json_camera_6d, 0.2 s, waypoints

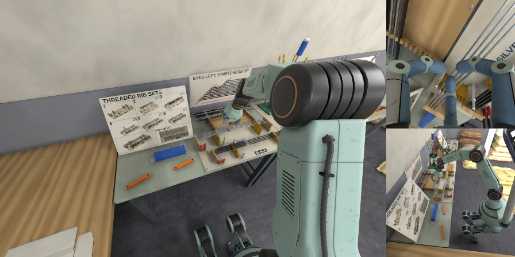R 193 -29 745, -13 54 83, 29 82 -49, 20, tips 0 -18 133, 16 9 133, -15 9 132. Base. Head -18 45. Camera 586, 0 -71 -71
{"arm": {"position": [0.193, -0.029, 0.745], "rotation": [0.948, -0.174, 0.266, 0.289, 0.822, -0.492], "gripper": 0.020, "thumb": [0.000, -0.018, 0.133], "index": [0.016, 0.009, 0.133], "middle": [-0.015, 0.009, 0.132]}, "base": [0.000, 0.000, 0.000], "head": [-0.314, 0.785]}

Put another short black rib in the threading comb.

{"arm": {"position": [0.191, -0.058, 0.791], "rotation": [0.949, -0.194, 0.247, 0.292, 0.835, -0.466], "gripper": 0.019, "thumb": [0.000, -0.018, 0.133], "index": [0.016, 0.009, 0.133], "middle": [-0.015, 0.009, 0.132]}, "base": [0.000, 0.000, 0.000], "head": [-0.313, 0.785]}
